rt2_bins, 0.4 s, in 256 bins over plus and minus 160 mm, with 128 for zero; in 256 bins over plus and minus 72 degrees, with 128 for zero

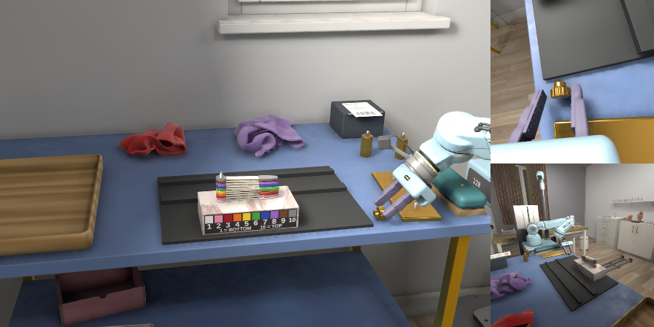R 521 142 29, 72 -2 -70, -2 -100 0, 38. Camera 960 1059 547, -16 -90 -41, -99 17 1

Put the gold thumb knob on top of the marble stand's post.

0 128 131 124 128 128 128 121
